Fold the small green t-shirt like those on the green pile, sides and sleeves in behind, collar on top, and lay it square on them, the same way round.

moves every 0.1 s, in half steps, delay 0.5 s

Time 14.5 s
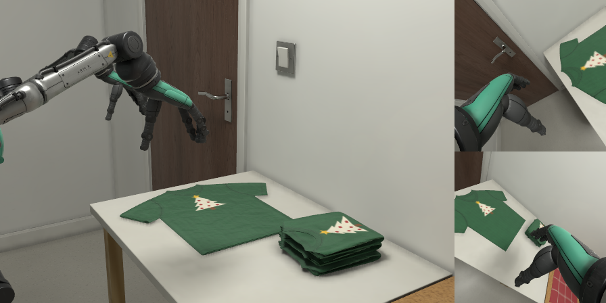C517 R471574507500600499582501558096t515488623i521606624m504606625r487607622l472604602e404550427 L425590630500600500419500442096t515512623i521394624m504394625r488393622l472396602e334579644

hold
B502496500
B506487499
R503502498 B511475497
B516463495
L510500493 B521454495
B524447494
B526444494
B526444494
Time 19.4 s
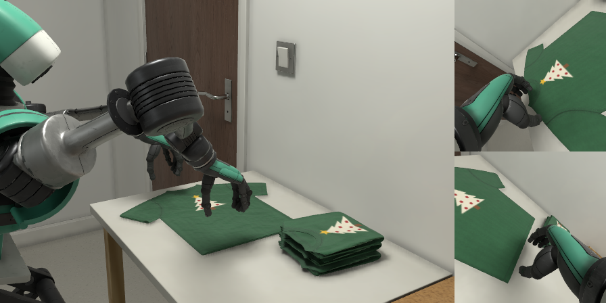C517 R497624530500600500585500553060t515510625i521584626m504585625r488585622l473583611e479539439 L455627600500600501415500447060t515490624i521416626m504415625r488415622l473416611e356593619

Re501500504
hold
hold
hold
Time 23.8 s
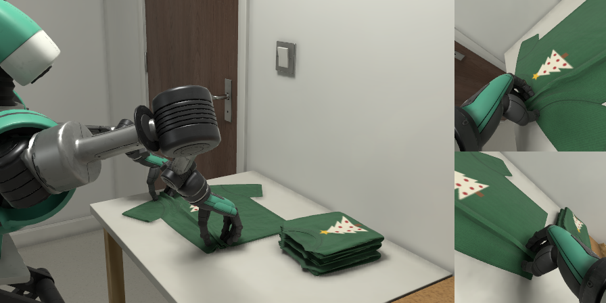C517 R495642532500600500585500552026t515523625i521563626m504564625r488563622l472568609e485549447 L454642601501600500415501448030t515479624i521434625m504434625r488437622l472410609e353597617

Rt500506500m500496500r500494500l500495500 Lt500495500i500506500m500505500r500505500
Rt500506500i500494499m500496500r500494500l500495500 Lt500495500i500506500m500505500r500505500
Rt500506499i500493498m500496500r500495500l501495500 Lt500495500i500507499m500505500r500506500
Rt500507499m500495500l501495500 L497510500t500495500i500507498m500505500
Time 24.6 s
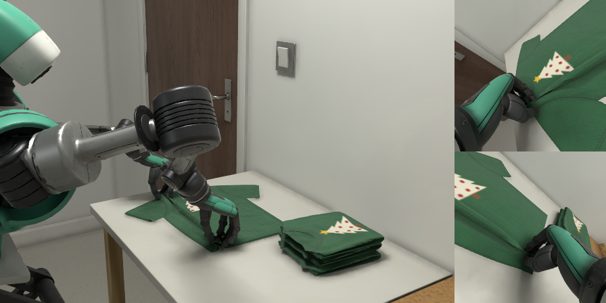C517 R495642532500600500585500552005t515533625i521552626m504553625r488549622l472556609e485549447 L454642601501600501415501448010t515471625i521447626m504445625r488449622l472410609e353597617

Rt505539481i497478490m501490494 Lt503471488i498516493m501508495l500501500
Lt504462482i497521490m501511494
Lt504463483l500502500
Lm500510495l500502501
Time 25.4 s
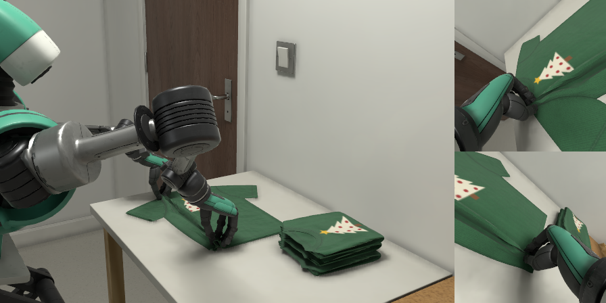C517 R495642532500600500585500552000t515535625i522550626m505550626r488547622l472549609e485549447 L454642600501600500415501448002t515467625i521451625m505450625r488453622l472411609e353597617

Lt504462482i497521489m503510495
Ll500499500
hold
hold
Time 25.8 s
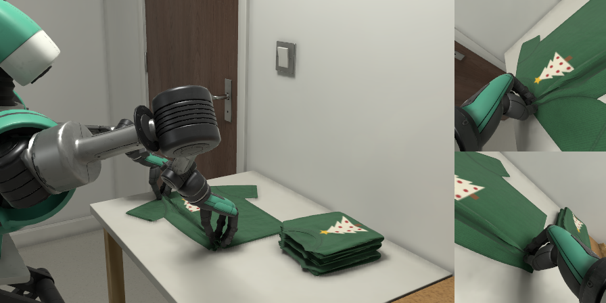C517 R495642532500600500585500552000t515535625i522550626m505551626r488547622l472549609e485549447 L454642600501600500415501448001t515467625i522451625m502451625r488453622l472414610e353597617

hold
hold
L498508501
hold
hold
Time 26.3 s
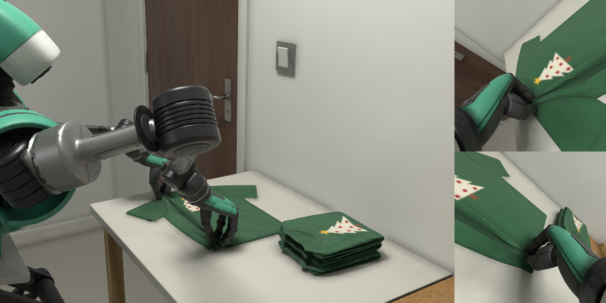C517 R495642532500600500585500552000t515535625i522550626m505551626r488547622l472549609e485549447 L454642600501600501415501448001t515466625i521449626m502451625r488453622l472412610e353597617

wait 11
R504496502 L502496503e502490503
R505486504 L504486505
R509478506 L509478509m503511494
R511474505 L510476507
R515472507 L513472508
R516472508 L515472511
R518470512 L518470514
R521466512 L519468513
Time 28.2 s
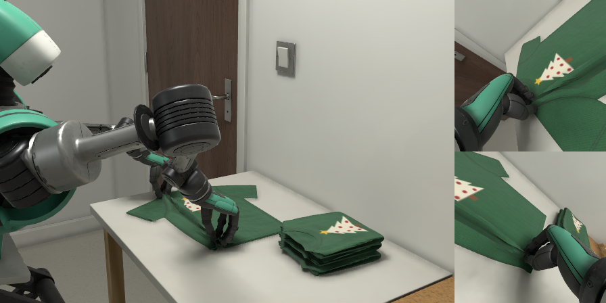C517 R496640533500600500585500552000t515535625i522550626m505551626r488547622l472549609e484547446 L455639601500600500415500448001t515466625i521449626m503451626r488453622l472412610e353595618

R522466514 L522466514
R525464514e501504494 L523464515
R526464516e506516491 L526464516
R528464514 L527464517
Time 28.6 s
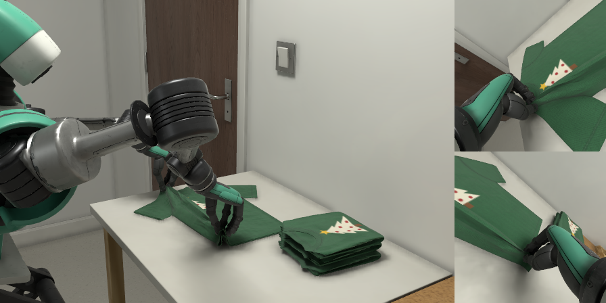C517 R499634534500600500585500552000t515535625i522550626m505551626r488547622l472549609e483544446 L458633604500600500415500448001t516466625i521449626m507451626r488453622l472412610e356594618

R529464516 L528462519
R528462519 L528462519
R528462519 L527464517
R528464519 L527466517
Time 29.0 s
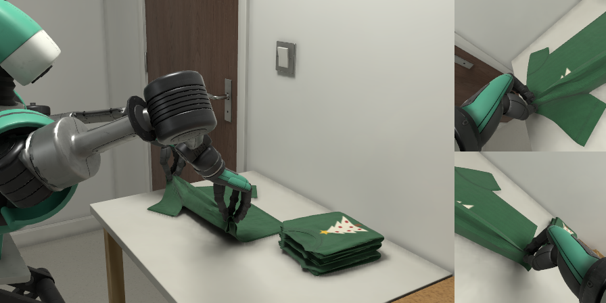C517 R504626538500600500585500552000t515535625i522550626m505551626r488547622l472549609e483545445 L463626607500600500415500448001t516466625i521449626m507451626r488453622l472412610e362593618

R529466516 L529466516
R529466516 L529466516
R526468516 L526468516
R523470515 L525470517
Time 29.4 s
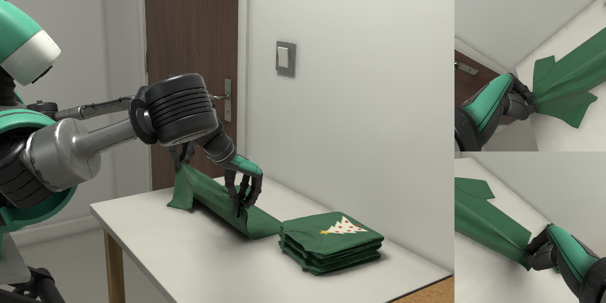C517 R510619541500600500585500552000t515535625i522550626m505551626r488547622l472549609e482543447 L469619610500600500415500448001t516466625i521449626m507451626r488453622l472412610e368591618

R522474514 L523474515
R521476512 L521476512
R518480512 L518478512
R516482508 L514482509
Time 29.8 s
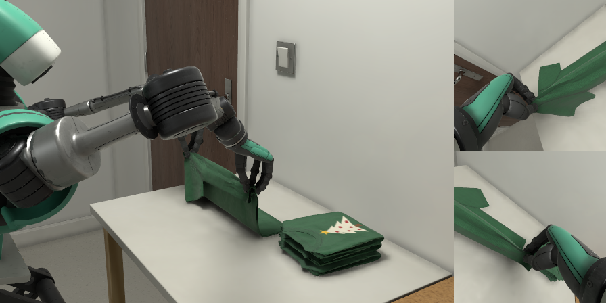C517 R517611545500600500585500552000t515535625i522550626m505551626r488547622l472549609e482541450 L476611614500600500415500448001t516466625i521449626m507451626r488453622l472412610e375589617

R509490506 L508490504
hold
hold
R499498498
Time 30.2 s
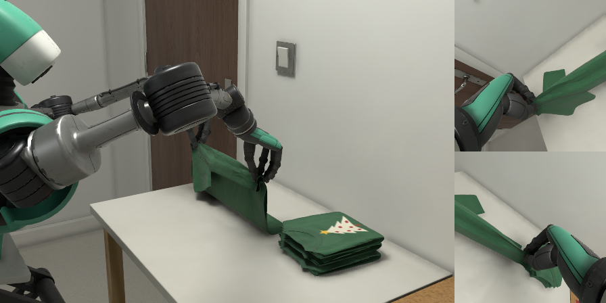C517 R521606548500600500585500552000t515535625i522550626m505551626r488547622l472549609e482540453 L480605617500600500415500448001t516466625i521449626m507451626r488453622l472412610e380586616

hold
hold
hold
hold
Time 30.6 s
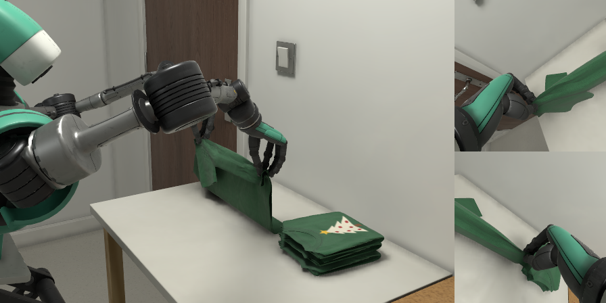C517 R523605549500600500585500552000t515535625i522550626m505551626r488547622l472549609e482540454 L482604618501600500415500448001t516466625i521449626m507451626r488453622l472412610e381586616

hold
hold
hold
hold
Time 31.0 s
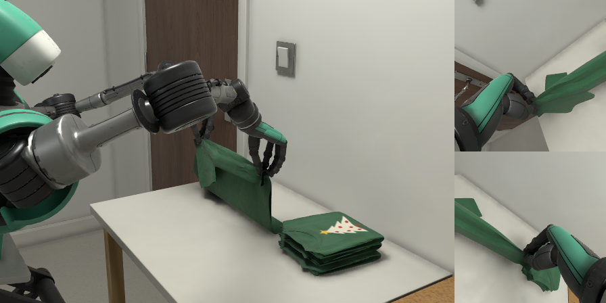C517 R523605549500600500585500552000t515535625i522550626m505551626r488547622l472549609e482540454 L482604618501600500415501448001t516466625i521449626m507451626r488453622l472412610e381586616

hold
R496502495502500499500 L496502498
R491504491 L489504495502500499500
R487506489502500496500 L487506492503500498500
R486508491502500496500 L486508491502500496500
R484510492502500496500 L484510492502500496500e476502508
R484512492502500496500 L484512492502500496500
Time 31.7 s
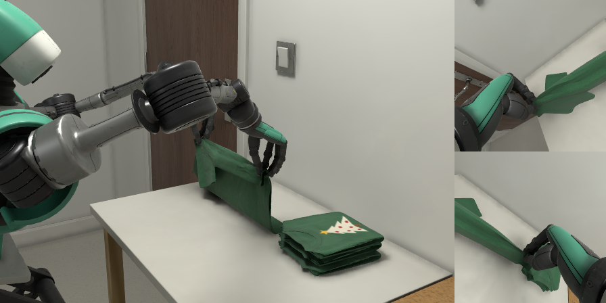C517 R522605548500600500585499552000t515535625i522550626m505551626r488547622l472549609e482540453 L481605618501600500415501448001t516466625i521449626m507451626r488453622l472412610e381586616

R482514488502500496500 L483512490502500496500
R483516487502500496500 L482516488502500496500
R481518487504500495500 L479518488504500495500
R479520488504500495500 L479520488504500495500
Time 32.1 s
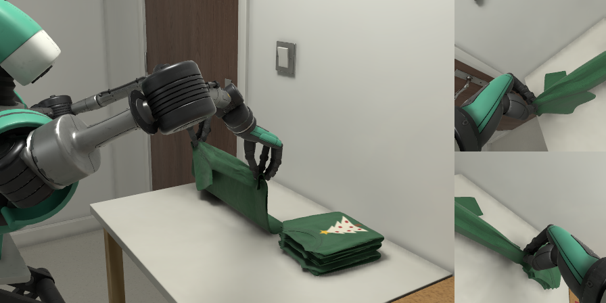C517 R520607547503600502585496552000t515535625i522550626m505551626r488547622l472549609e481540450 L478607616503600502415504448001t516466625i521449626m507451626r488453622l472412610e377587617

R478522486504500495500 L479522488504500495500
R478524486504500495500 L478522486503500493500
R477526485504500495500 L477526485503500493500
R477528485503500493500e506518488 L475528486504500495500
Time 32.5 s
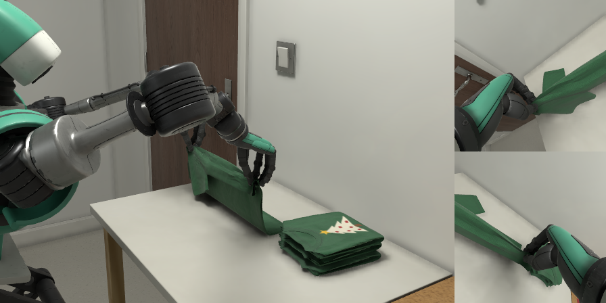C517 R515611544507600504585492552000t515535625i522550626m505551626r488547622l472549609e481540447 L474611613507600505415509448001t516466625i521449626m507451626r488453622l472412610e371589618

R477530485503500493500e506518488 L477528485504500495500
R477530485504498495500 L477530485503500493500
R475532483504500495500 L475530486503500493500
R474530484504500495500 L475530486504500495500
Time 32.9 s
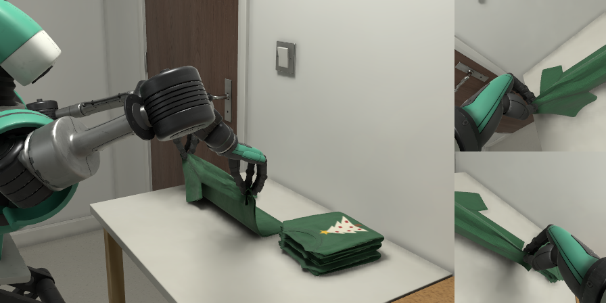C517 R512615542511599507585487552000t515535625i522550626m505551626r488547622l472549609e481542444 L470615611511599507416513448001t516466625i521449626m507450626r488453622l472412610e364591618

R474530484504500492500 L474530484505500494500
R475530483504500492500 L474530484504500492500
R474528484504500495500m500488494 L474528484503500493500
R474526484504500495500 L474526484504500495500
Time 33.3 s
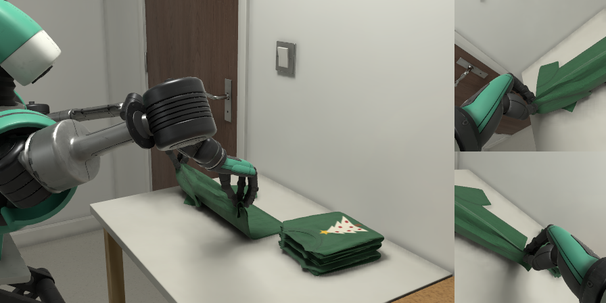C517 R507622538515598509584482552000t515535625i522550626m505551626r488547622l472549609e483545442 L465622608516598509416518448001t516466625i521449626m507450626r488453622l472412610e357593618

R477526485503500493500 L475524486504500495500
R477526485503500493500t505538481 L477524485504500492500
R477524485504500495500i496478489 L477524485
R477522485504500495500 L475522486504500495500
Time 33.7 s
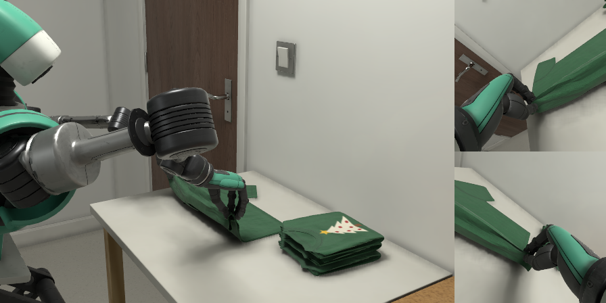C517 R501629535521597513583476551000t515535625i522550626m505551626r488547622l472549609e484549441 L459629604521597513418525449001t516466625i521449626m507450626r488453622l472412610e350594618

R478518486 L478518486
R478516486 L478516486
R481514487 L479512488
R481512487 L480512490
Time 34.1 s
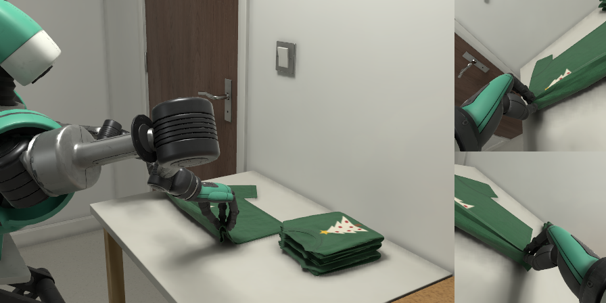C517 R496634532525596515581471550000t515536625i522551626m504551626r488547622l472549609e485552441 L455634601525595515419530450001t516466625i521449626m507450626r488453622l472412610e345595617

R482510488 L482510488e488490501
R482508488500500500500 L482508488
R483506490 L483506490
R485506489 L483506490
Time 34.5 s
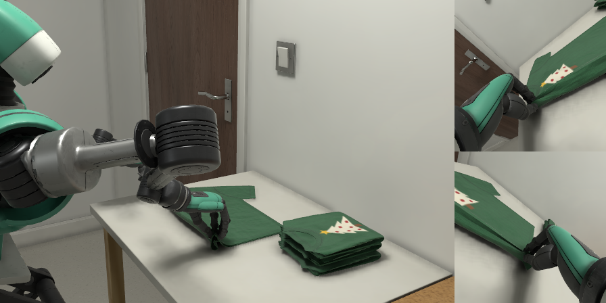C517 R492637529526595516581469550000t515536625i522551626m504551626r488547622l472549609e485555441 L450637599527595516419531450001t516466625i521449626m507450626r488453622l472412610e341594616

R486504491 L486504491
R487504492 L487504492
R489504491 L488502494
R490502493 L489502495
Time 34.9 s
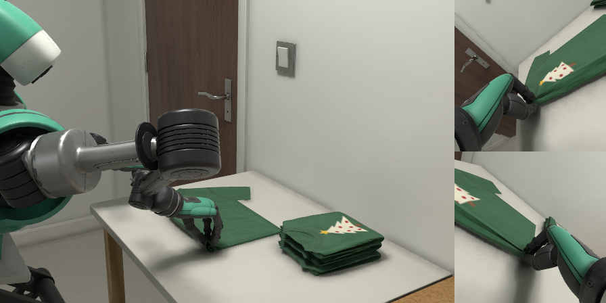C517 R487639527526595516581469550000t515536625i522551626m504551626r488547622l472549609e486556440 L446639596527595516419531450001t516466625i521449626m507450627r488453622l472412610e338593616

R494500495 L493500497
hold
R500500500 L500500500
L500500500
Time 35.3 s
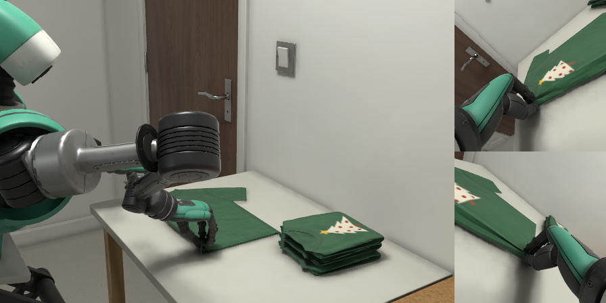C517 R485640525526595516581469550000t515536625i522551626m504551626r488547622l472549609e486557440 L444640595526595516419531450001t516466625i521449626m507450627r488453622l472412610e336592616

hold
hold
Rt504533485i497482492m500492495r499503500l499503501 Lt503468485i498519491m498509494r499497500
Rt501512495i499502499m500508499r499514502l497514502 Lt500489495i500499499m498493499r498487502l500501500
Rt500486500i500524502m500523500r498533502l498527502 L500498500t499514500i500477501m498476500r499470501l500503500
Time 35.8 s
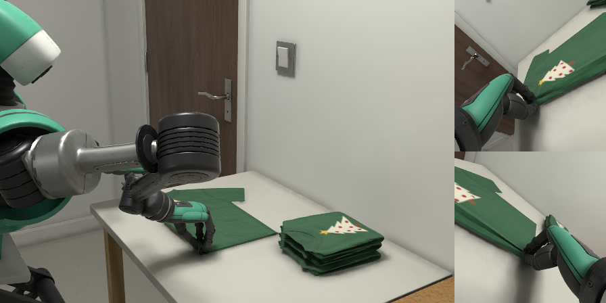C517 R484640525526595516581469550000t515536625i522551626m504551626r488547622l472549609e486557440 L443640594526595516419531450001t516466625i521449626m507450627r488453622l472412610e336592616

Rt500474500i500529500m501525500r499532500l500528500 Lt499524500i500473500m500474500r500469500l501503500
Rt500470500i499524498m501518499r501518498 Lt499529501i499475499m500480499r499479499l500499499
Rt500484500i499513498m500513499r502508497l501511498 Lt500515500i500486498m500487499r501492499l500497499
Rt500492500l502506498 Lt500507500i500495499r501496499
Ri500502500m500504500 Lt500505500
Rt500495500m500501500r500501500 Lm500499500
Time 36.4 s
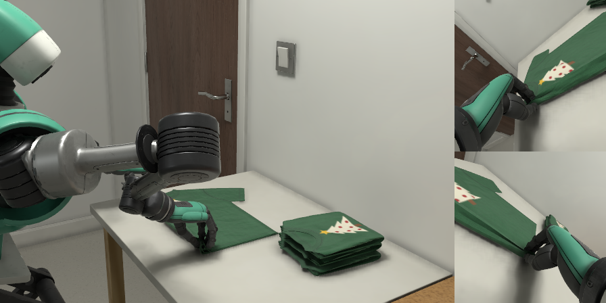C517 R484640525526595516581469550029t515527625i522570627m504570626r486575624l470573612e486557440 L443640594526595516419531450029t515475624i521431627m504430626r487427623l473418611e336592616

Lt500505500
Rt499495500
R499500498500500503500t499494500 L500502500498500501500t500505500
R500498500498500504500 L500500500498500504500
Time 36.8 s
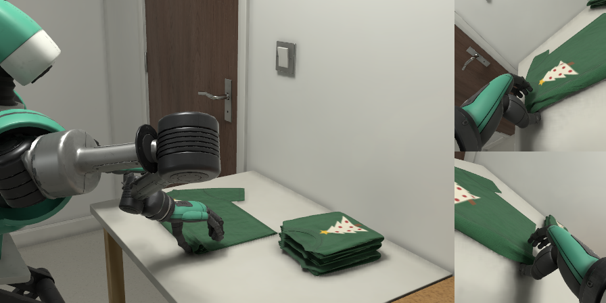C517 R484640525526595516581469550054t515513624i521583625m504582625r488583621l472584609e486557440 L443640594526595516419531450054t515487624i521418625m504417625r487417622l473418611e336592616

R500498500498500504500 L500498500496500505500t500505500
R501496502498500504500 L500496500496500505500
R501494502496500505500t500499500 L500494500497500507500t500500501
R501492502495500506500t500502500 L502494499496502508500t500498500
R500492500494500509500t501503500 L502494499495502506500t500497500
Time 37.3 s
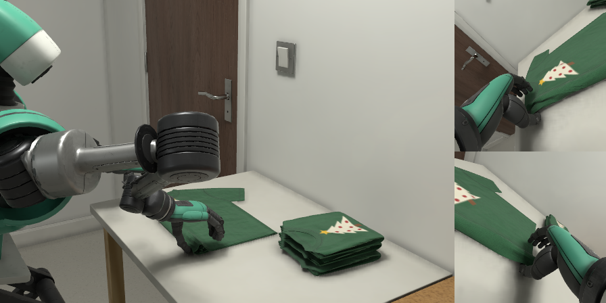C517 R484640525524596515582471550058t515510624i521583625m504582625r487583621l473585609e486557439 L443640594525596516419530450056t515489624i521418625m504417625r488417622l473418611e336592616

R500490500496500508500t501503500 L503490500495500506500
R500490500496500508500 L501488502496500508500
R503486500496500508500 L501486502496500508500t500499500
R504482502493500507500t500501500 L501484502494500509500
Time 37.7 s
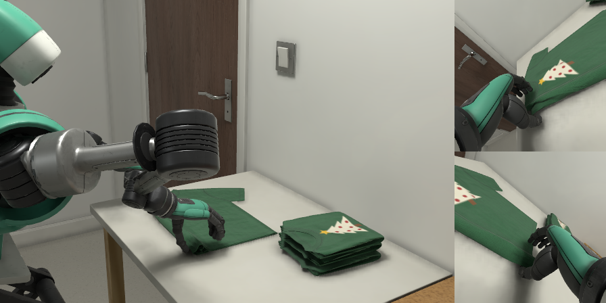C517 R484639525520597512583477551059t515508624i521583625m504582625r487583621l473585609e485555439 L443639594520597512417523450058t515491624i521418625m504417625r488417622l473418611e337591616

R504476502493500507500 L504478502494500509500
R506472505496500508500 L509472506496500508500
R513468508496500508500 L513468508496500508500
R521466512496500508500 L519466513496500508500
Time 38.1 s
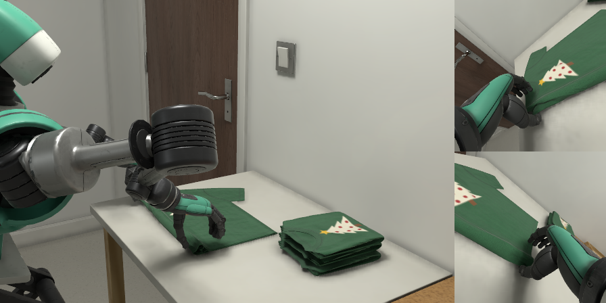C517 R485636525514599509584484552057t515510624i521583625m504582625r487583621l473585609e484553437 L443636594514599509416517449057t515489624i521418625m504417625r488417622l473418611e339591617

R527466517496500508500 L527466517496500508500
R534470523496500508500 L535468521496500508500
R540472525495500506500 L540474525496500508500
R543476526496500505500 L543478526496500505500
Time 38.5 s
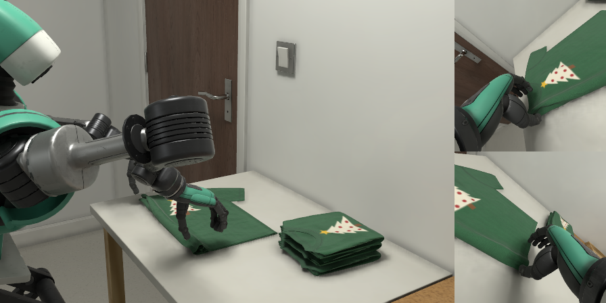C517 R486631526509599505585490552057t515511624i521583625m504582625r487583621l473585609e482549436 L445631595509599505415510448056t515489624i521418625m504417625r488417622l473418611e342590618

R540482525498500504500 L542482524498500504500
R534488523498500504500 L535488521498500504500e536498501
R525492514 L523494515
R512496506
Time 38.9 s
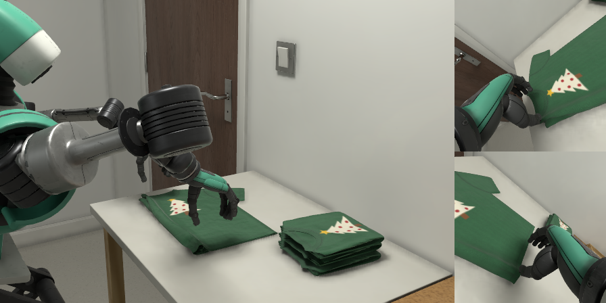C517 R494624531503600501585497552057t515511624i521583625m504582625r487583621l473585609e481545437 L453624600502600502415503448056t515489624i521418625m504417625r488417622l473418611e351591619

L503498500
hold
hold
R512504506t500505500i500495500m500495500r500495500l500494500 L512504506t500495500i500505500m500505500r500505500l499496498
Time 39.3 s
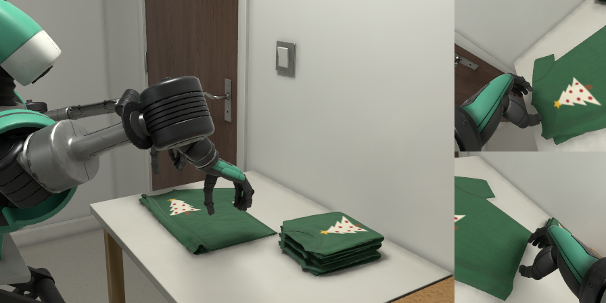C517 R500622535500600500585500552057t515511624i521583625m504582625r487583621l473585609e482544441 L459622604500600500415500448056t515489624i521418625m504417625r488417622l473418611e359591619

R522508514 L527508513l499502498
R530514518t500505500i500495500m500495500r500495500l500494500 L536512516t500495500i500505500m500505500r500505500l499503498
R532518521t500504500i500495500m500495500r500495500l500496500 L539518516t500496500i500505500m500505500r500505500
R533522518t500504500i500495500m500496500r500495500 L537524517t500496500m500504500
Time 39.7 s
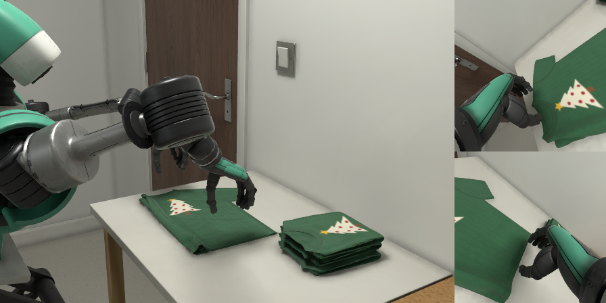C517 R500622535500600500585500552057t515511624i521583625m504582625r487583621l473585609e482544441 L459622604500600500415500448056t515489624i521418625m504417625r488417622l473418611e359591619

R530528518t500504500i500497500 L535528517t499500500i500501500m500501500r500503500l500503500
R526534516t500508499i500496499m500498499 L531534515t500492499i500504499m500502499
R522538514t500501500i501500500m500499500 L525538511t500499500i500501500m500501500l500502500
R516540508t500504500i500497500m500498500 L517540507t500495500i500503500m500502500
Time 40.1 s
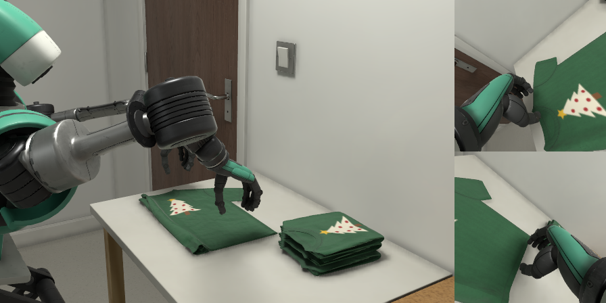C517 R507625539500600500585500552044t515517624i521576625m504575625r487576621l473577609e483545445 L467625608500600500415500448043t515483624i521425625m504424625r488424622l472421609e365593618

R509538506t500498501i500501501m500500501 L512540503t501488498i500507499m500504499
R504536502500502500500i500501500 L507536503t500501500i500499500m500500501
R501532502m500501500 L503532500500502500500m500499500
R501520502 L500520500i500495501
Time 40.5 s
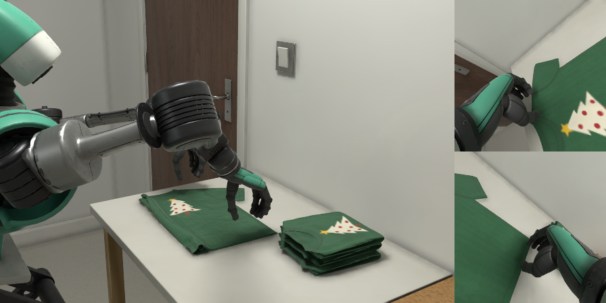C517 R512632542500600500585500552035t515523624i521572625m504573625r487574621l473576609e485548451 L473632611500600500415500448036t515478624i521428625m504426625r488426622l472424609e369596616

R500510500 L500510500
R499506498 L498506501
R499506498 L499506498
R500504500 L500506500
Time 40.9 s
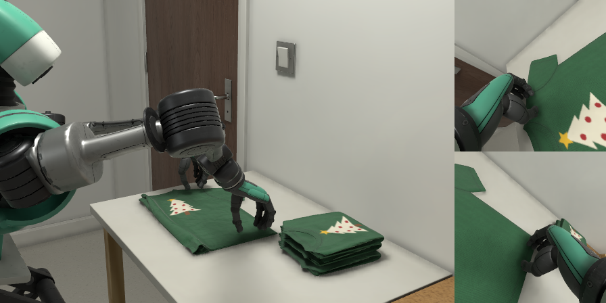C517 R514640543500600500586500551037t515521625i521573625m504573625r487574621l473576609e486552454 L475640612500600500414500449033t515476624i521429625m504427625r488426622l472424609e370599615

R500504500 L500506500e498494501
Re502508496
Lm500499501
Rt499499499
